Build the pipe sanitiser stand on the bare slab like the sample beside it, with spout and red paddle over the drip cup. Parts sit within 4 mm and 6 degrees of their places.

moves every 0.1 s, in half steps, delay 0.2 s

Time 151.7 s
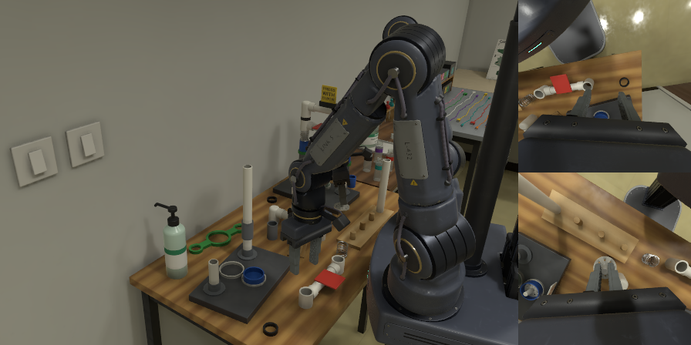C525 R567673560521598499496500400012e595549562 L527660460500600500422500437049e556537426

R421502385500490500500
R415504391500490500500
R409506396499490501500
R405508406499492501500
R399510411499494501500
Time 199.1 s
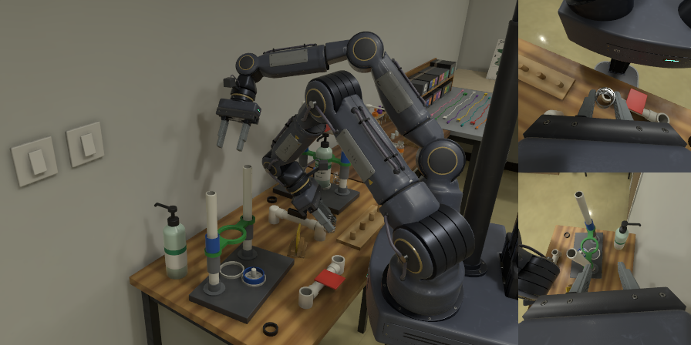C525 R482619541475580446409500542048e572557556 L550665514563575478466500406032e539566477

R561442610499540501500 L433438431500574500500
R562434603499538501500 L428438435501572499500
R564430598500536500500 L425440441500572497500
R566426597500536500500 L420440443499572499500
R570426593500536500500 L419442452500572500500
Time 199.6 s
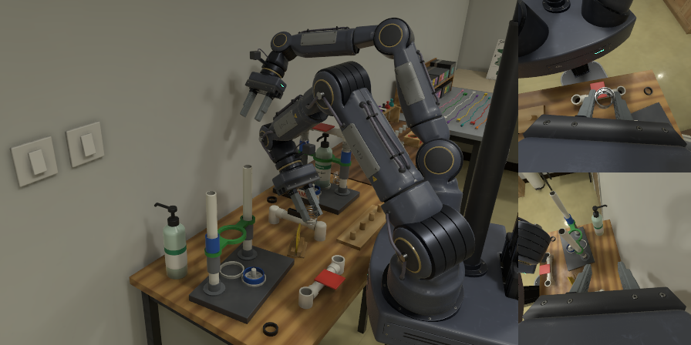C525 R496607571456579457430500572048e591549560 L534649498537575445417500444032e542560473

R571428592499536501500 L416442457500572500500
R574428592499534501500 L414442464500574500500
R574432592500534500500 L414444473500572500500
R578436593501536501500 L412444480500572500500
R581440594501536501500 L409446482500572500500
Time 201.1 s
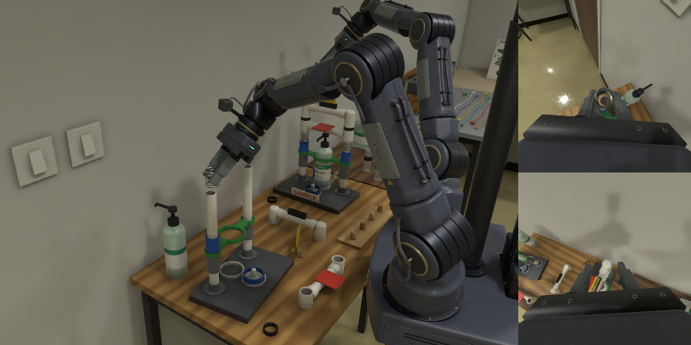C525 R556588644436576510517501599048e614546562 L472617483439574472459501591032e544543437

R530632524500512500500
R524630521501510501500
R520636517501508501500e496534547
R518632514501508501500
R515634511500508500500 L503498497
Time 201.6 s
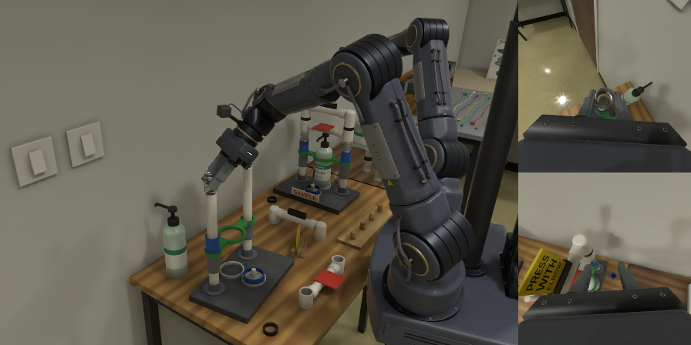C525 R564621652437575518529501596048e613550569 L472620483439574473460500592032e544543437

R511636509501506499500
R508634509501504501500
R508632506501504501500
R507632505
R501622504500504500500
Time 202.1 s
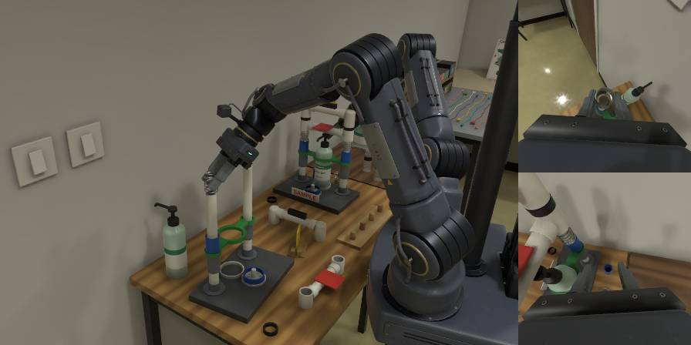C525 R567656656437575522534501594048e612563583 L472620483439574473460500592032e544543437

R498596504
R499562501
R500528500
hold
hold
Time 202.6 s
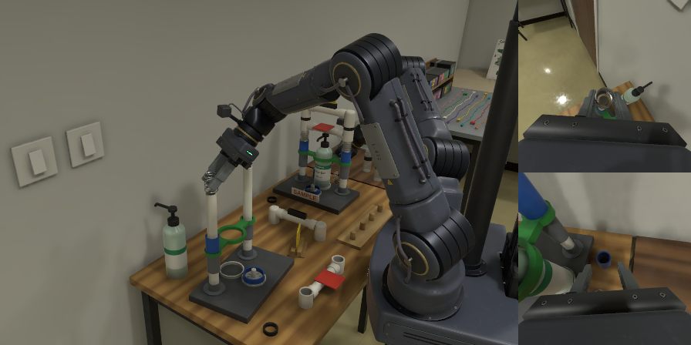C525 R568684657438575523536501593048e612580594 L472620483439574473460500592032e544543437

hold
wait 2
L500502497
L500504497
L500508497
L500510497
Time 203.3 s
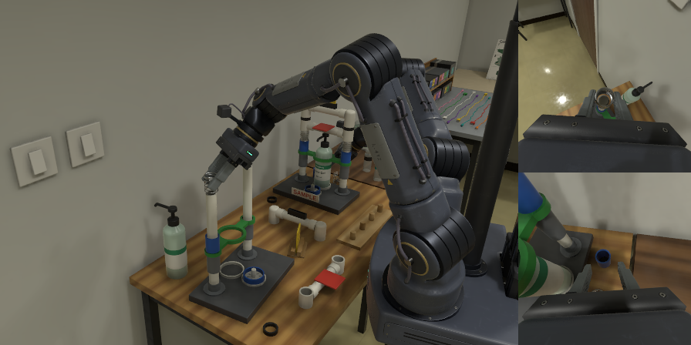C525 R568686658438575524536501593048e612581595 L472620483439574473460500592032e544543438

L500510497
R500498497 L500510497
hold
hold
hold
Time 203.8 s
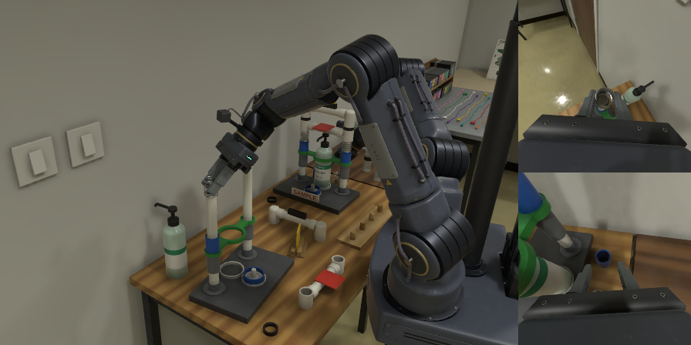C525 R568686658438575524536501593048e612581595 L472623483439574473460500592032e543544439

L503516497
R500498497 L503536497
R492506500503500500500 L502562496
R483516502 L502578496
R470530505 L503588497
R465538509 L501584499
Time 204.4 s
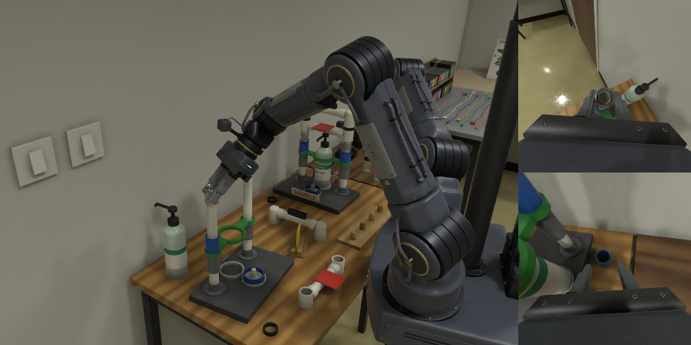C525 R567686658438574524536500593048e612581595 L472630483439574473460500592032e541545441

R470534508501502501500 L501566499
R478524506501502501473 L503546497500500500515
R489512502 L503526497
R494506500 L502512496
hold
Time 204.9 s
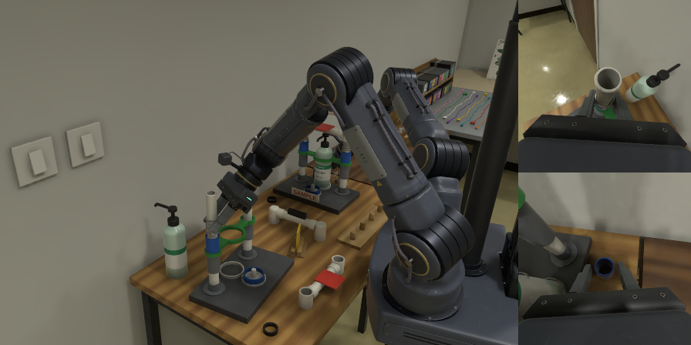C525 R560694660437574525537500593048e609589598 L472648483439574473460500591032e536551450

R499498499
L501498499
hold
hold
hold
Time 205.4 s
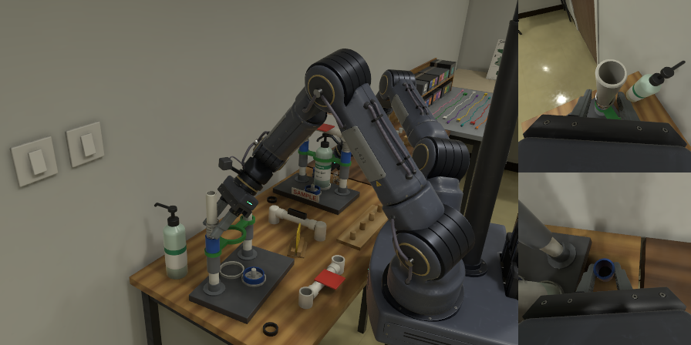C525 R559696660437574525537500593033e608591598 L472651483439574473460500591047e535551451

R501476499 L511486503
R501452499 L524472508
R500422497 L542450514
R502402496 L551436521501502499500
R500378497500498500500 L546434531502506496500
R497370494 L529448538503514492500
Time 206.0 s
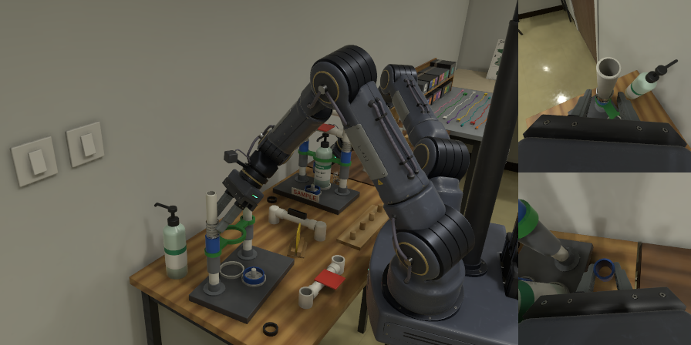C525 R558688660437574525537500593033e608584596 L476646485439574473460501592047e538549449

R493360495500498500500 L499468550507524483500
R495362494500498500500 L473488554507534475500
R493360493500496500500 L443506554507544469500
R492360491500494500500 L425518548506550468500
R486362488500494500500 L413522532503550468500
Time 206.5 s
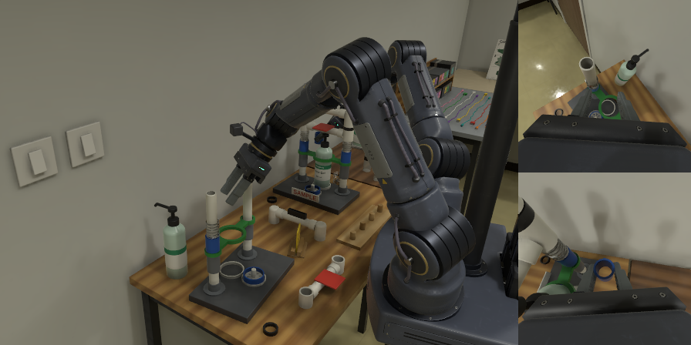C525 R558655660437574524536500593033e607565584 L480635496444582485475501597047e540546444

R482362483500492500500 L407522519502550469500
R474366475500488500500 L408522508500548473500
R468370467500484500500 L413524505497546476500
R456392451500480500500 L439526504497534481500
R448418433500474500500 L463524504498520489500
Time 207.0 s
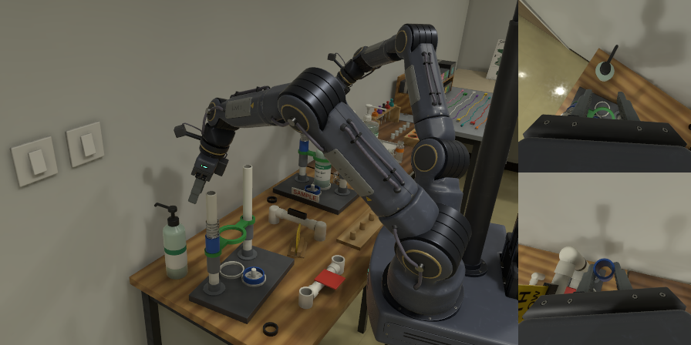C525 R554620656436574520530500596033e609553572 L459640505467594505517500599047e521560440

R438454410499470501500 L486514499
R435480392499466501500
R436500378500464500500
R440508371500464500500
R446514368500468500500 L501498499
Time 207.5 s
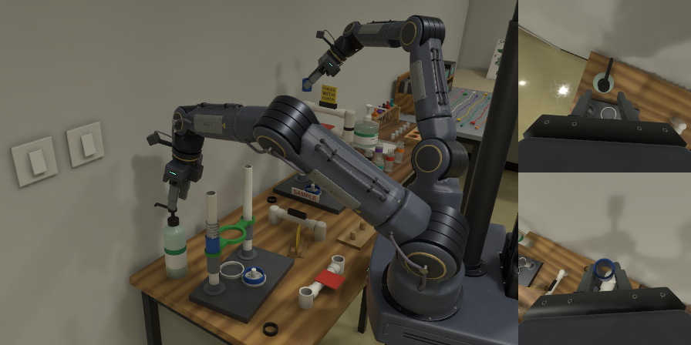C525 R539603638433574505507500600033e610547564 L450645506478597508533500594047e512571442

R449516366500468500500
R452516366500468500500
R455516369500468500500
R456518367500470500500
R458518366500470500500
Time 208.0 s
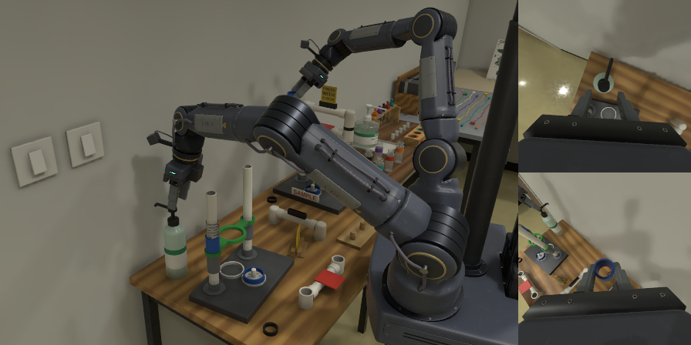C525 R525607605435574485478500597033e613543556 L450644506477597508533500594047e513570442

R458516366499470501500
R456516367500470500500
R456514370499470499500
R453512367499470499500
R453510367499470501500
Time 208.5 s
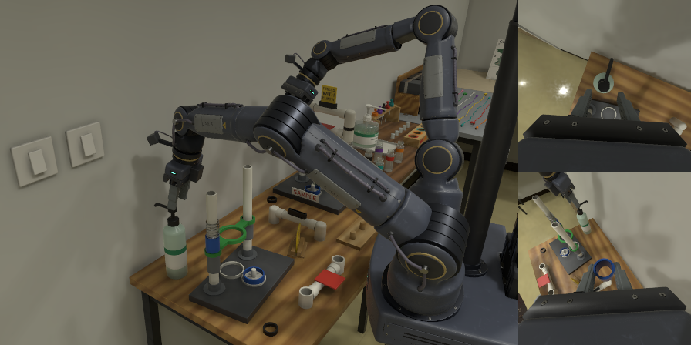C525 R513611572441574469453499588033e613541553 L449645506477597508533500594047e513570442

R455510371500468500500
R453508373500468500500
R452508374500470500500
R456510389499474501500
R465514410499478501500
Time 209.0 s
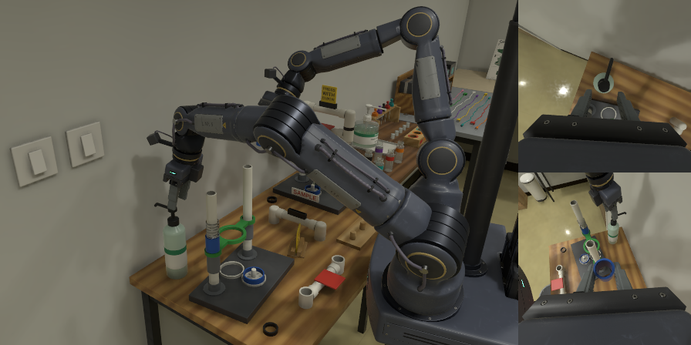C525 R502614541451575455432500573033e601543553 L449644506477597508533500594047e513570442

R480518448499486501500
R491518475501492501500
R500512494
R501504499500500500500
hold
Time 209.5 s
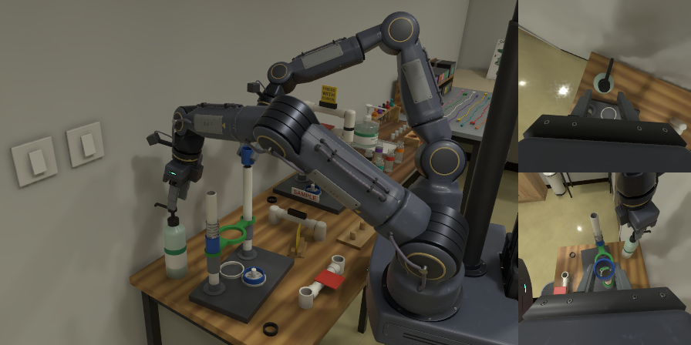C525 R493619519461574446419500559033e589545551 L449645505477597508533500594047e513570442

hold
hold
hold
R503498500
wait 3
R503502500
R503504503499500501500
R503508503
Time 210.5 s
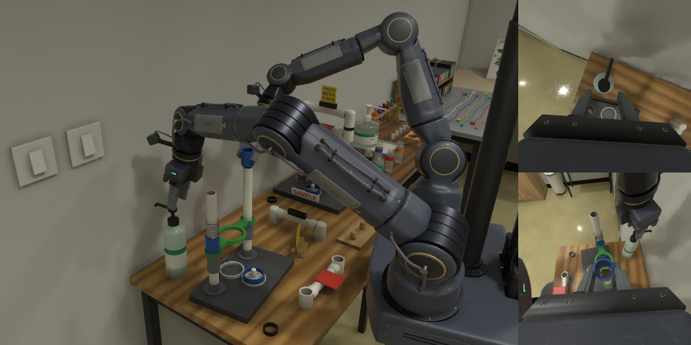C525 R493620519461574446419500559033e589546551 L449645506477597508533500594047e513570442

R501508501
R501508499
R503506497
R503506497
R501506499
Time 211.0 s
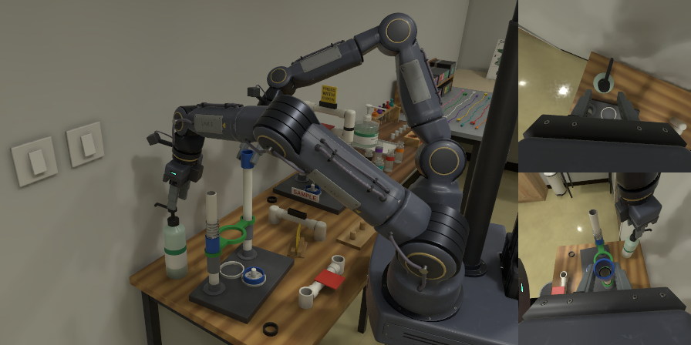C525 R493622520460574445419500559033e588546552 L449645506477597508533500594047e513570442

R501506499
hold
hold
hold
R503516500
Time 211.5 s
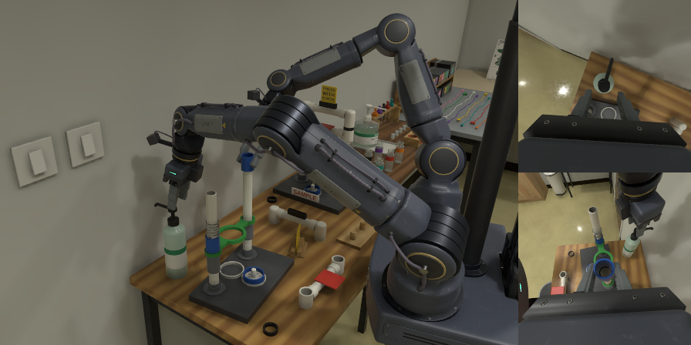C525 R493623520461574445419500559033e587547552 L449645506477597508533500594047e513570442

R501536499
R501562499
R501578499 L501502499
R501588499 L497514500
R503590500 L494530500
R503586500500502503500e463544533 L490550501500502500500
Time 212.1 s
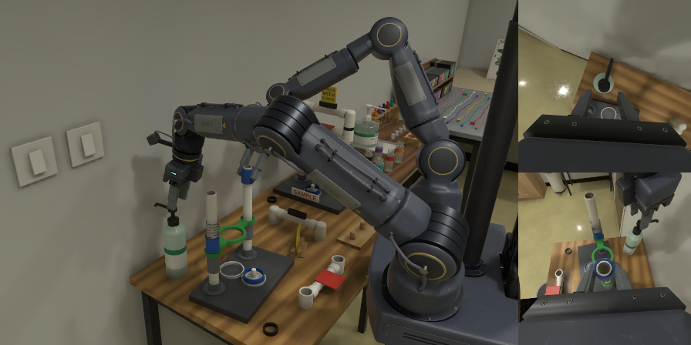C525 R493635520461574445419501559033e583550555 L449645506477597508533500594047e513570442

R501584499e464548535 L487560501
R501568499e467542527 L489558502
R501548499500500500515e475530517 L491542502501500501470
R504524499e484518509 L496522501
R503512500e491510505 L500512500
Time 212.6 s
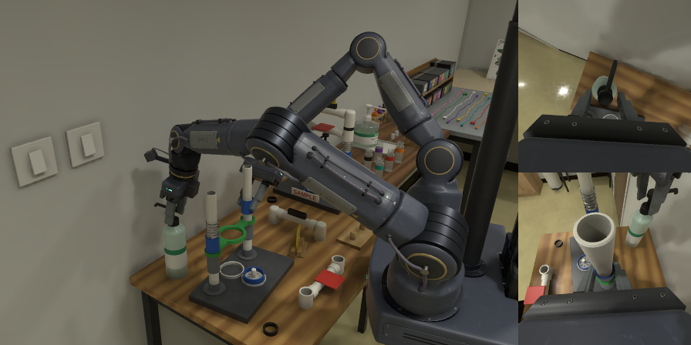C525 R493657520459573445420500559033e573560562 L446657506478597508534500594047e509577444

Re494506500
R501500499
hold
hold
L501498499500500500500
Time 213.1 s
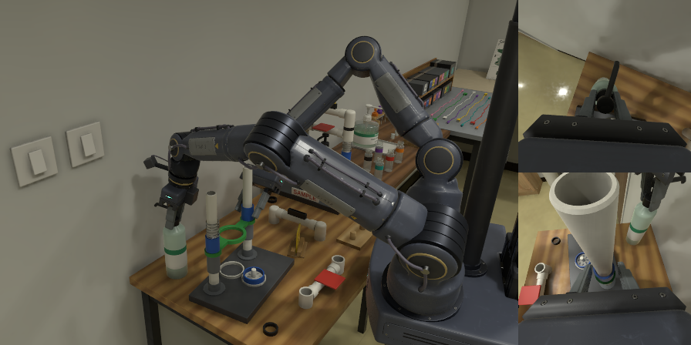C525 R493660520459573445419500559048e572563563 L446661506477597509534500594030e508579445

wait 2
R508486509 L501480499
R517470522 L501454499500498500500
R529450536 L506414500501492501500
R537440547 L513386499501482501500
R550454565501510499500 L519380497500466500500
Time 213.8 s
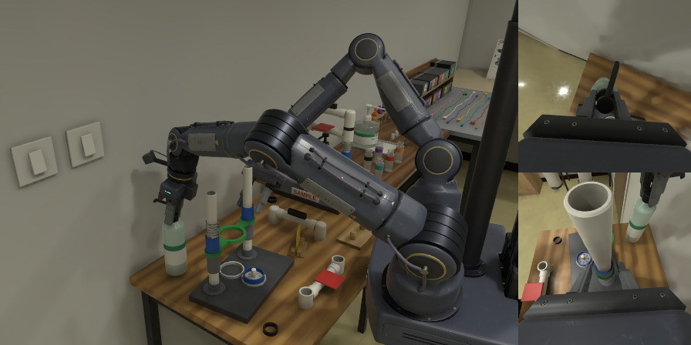C525 R495657523459573445420500559048e574561563 L446655506477597508533500594030e509577445

R563480583501520499500 L523388496500448500500
R576500596501530499500 L531406496500434500500
R582514598503534497500 L536426495499428501500
R590522597503536497500 L536448492499426501500
R591528593503536497500 L537460491501426501500
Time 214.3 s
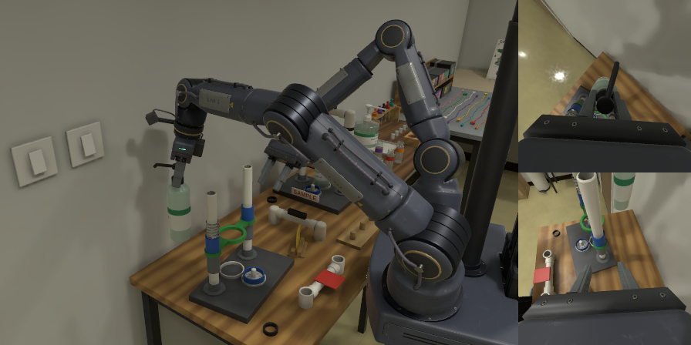C525 R510650543452574453430499571048e592552565 L451629506476597498492500600029e517567448

R599530589502538496500 L540470491501424501500
R602530581502536496500 L541478492500424500500
R606530577502536496500 L544486492500424500500
R611530573501534499500 L544488490500422500500
R611528567501534499500 L546490488500424500500
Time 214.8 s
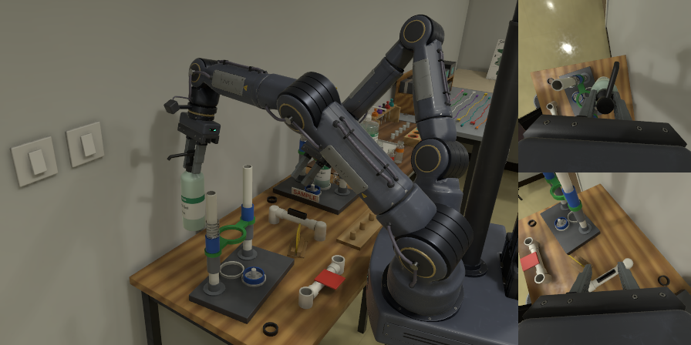C525 R532656563442576470453500589048e610549566 L460621504481597485438500578029e523563454

R615528566502534496500 L547494490500424500500
R614526564502534496500 L550496487500426500500
R614526567502534496500 L553496484500424500500
R611524570500536497500 L561494481500424500500
R606522577499538496500e526512514 L561494478500424500500
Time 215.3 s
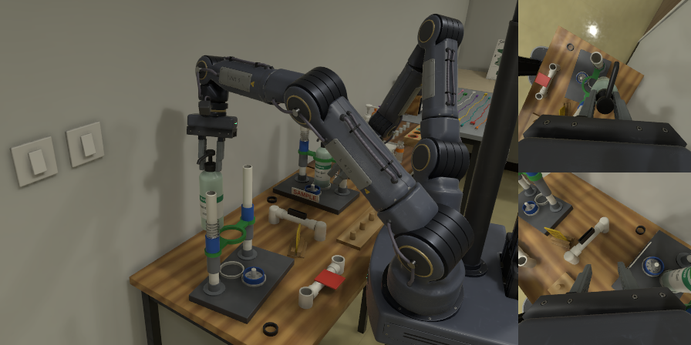C525 R564665584438578492486500599048e621547565 L473620502497597476401500514029e527561457

R600520588499542496500 L555494480500424500500
R587520600500544494500 L542494484500424500500
R563518612500546494500 L526496496500424500500
R541516624500548494500 L508496503500424500500
R514518632499546496500 L498498513500424500500
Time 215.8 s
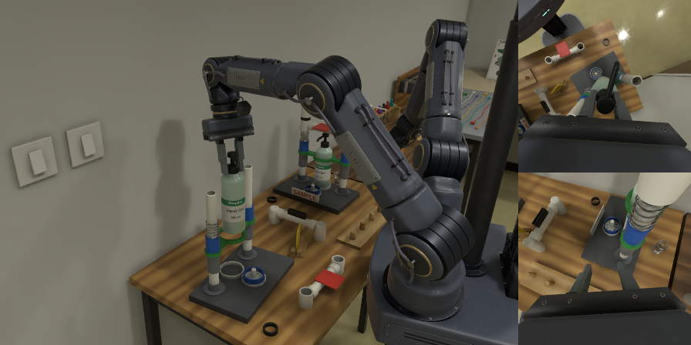C525 R587670603440580511518500598048e627551568 L486619498511597479410500456029e531555452

R490524627499540496500 L493500517500426500500
R468538617500534497500 L492504515500434500500
R458548600500528497500 L492508512500446500500
R461546564501516499500 L495514507500468500500
R471536534 L499516501500486500500
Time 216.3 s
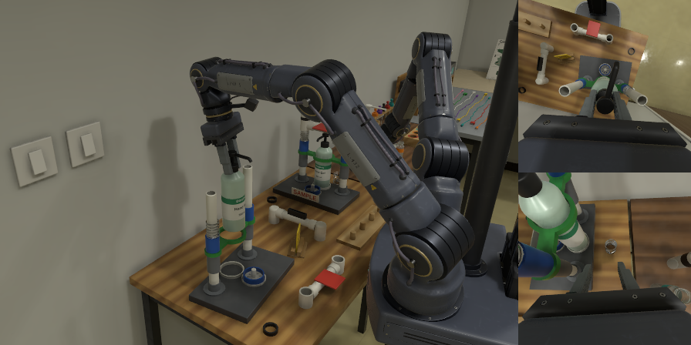C525 R589678638452582531554500584048e623560580 L485620502522597491460500408029e530557454

R485518511 L501510499
R493504501
R496498498500500500500 L502498496500500500500
L502496496
hold
